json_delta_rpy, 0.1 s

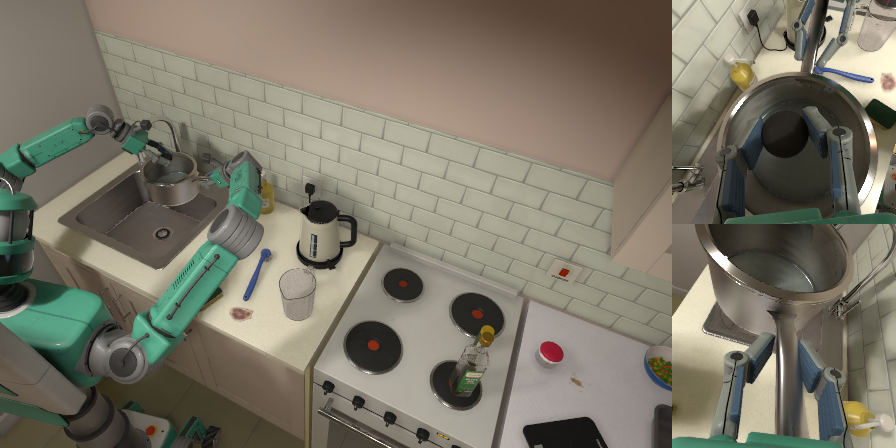R 641 -192 337, 22 78 -59, 97 -19 12, 21. L 647 -66 399, 26 -67 -69, -93 -36 0, 37. Base. Camera -366 -796 1265, 70 11 -71, 21 -98 5

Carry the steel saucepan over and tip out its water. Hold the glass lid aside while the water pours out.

{"right": {"grip": 0.00}, "left": {"grip": 0.00}, "base": {"forward": 7.2, "left": 13.4, "turn_left": -0.5}}
